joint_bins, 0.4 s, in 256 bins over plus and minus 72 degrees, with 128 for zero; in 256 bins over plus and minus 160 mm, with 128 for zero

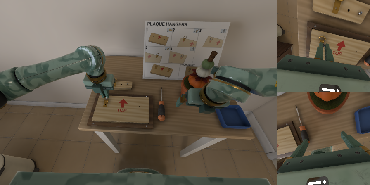R joints 103 55 -109 141 -144 95 66, 374 -209 118, 29 -3 -96, -9 -100 0, 110. L joints 72 39 -75 109 110 -117 -76, 446 165 74, 2 1 -100, -3 -100 -1, 8. Torso joints 338. Base. Head 1 54. Camera 139 2 515, 59 1 -80, 2 -100 0

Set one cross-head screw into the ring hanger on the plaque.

128 128 128 128 128 128 128 255 124 132 128 133 124 130 128 0 128 128 128 128 128 128
